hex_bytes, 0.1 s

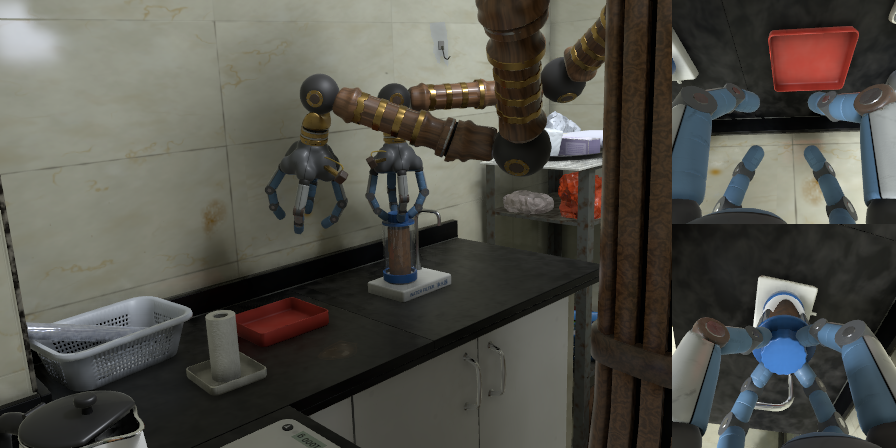R 137 339 1619, 0 100 0, -13 0 99, 44, tips 0 -33 178, 33 0 178, 0 31 178, -31 -1 178. L -90 293 1422, -20 95 26, -16 23 -96, 81, tips 0 50 178, 50 0 178, 0 -50 178, -50 0 178. Camera 551, -1 22 98, 100 6 0

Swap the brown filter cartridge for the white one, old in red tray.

7F97F67FF8007FF582D9480080D7F37F38007F38017F37F38018007F3800800800800800800955800800800800800800800800800800800800
